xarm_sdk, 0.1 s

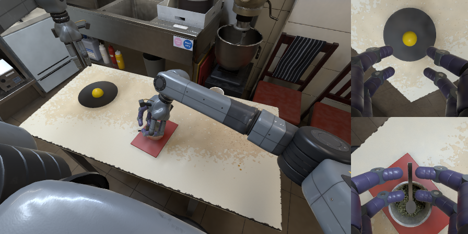R 425 342 66, -43 35 -83, 63 77 0, 18, tips 22 -19 156, 22 18 156, -22 18 156, -22 -18 156. L 540 751 220, 0 0 -100, -50 -87 0, 56, tips 22 38 176, 22 -38 176, -22 -38 176, -22 38 176. Camera 117 35 676, 55 28 -78, 46 -89 0
right.set_servo_cartesian([425.2, 342.0, 66.0, -179.9, -33.9, 140.5])
right.set_gripper_position(99)
right.move_thumb(22.0, -18.5, 155.6)
right.move_index(22.1, 18.4, 155.8)
right.move_middle(-22.1, 18.2, 155.9)
right.move_ring(-22.1, -18.4, 156.0)
left.set_servo_cartesian([540.3, 750.8, 219.8, 180.0, 0.2, -29.9])
left.set_gripper_position(315)
left.move_thumb(22.4, 37.6, 175.6)
left.move_index(22.1, -37.7, 176.2)
left.move_middle(-22.1, -38.1, 176.2)
left.move_ring(-22.1, 37.8, 176.0)

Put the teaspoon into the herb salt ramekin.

right.set_servo_cartesian([433.0, 335.8, 81.7, -180.0, -33.3, 140.5])
right.set_gripper_position(151)
right.move_thumb(22.0, -26.5, 156.1)
right.move_index(22.1, 26.4, 155.8)
right.move_middle(-22.1, 26.2, 155.9)
right.move_ring(-22.1, -26.4, 156.0)
left.set_servo_cartesian([540.3, 750.7, 219.9, 180.0, 0.2, -29.9])
left.set_gripper_position(313)
left.move_thumb(22.4, 38.1, 175.5)
left.move_index(22.1, -37.3, 176.2)
left.move_middle(-22.1, -38.4, 176.1)
left.move_ring(-22.1, 37.5, 176.0)
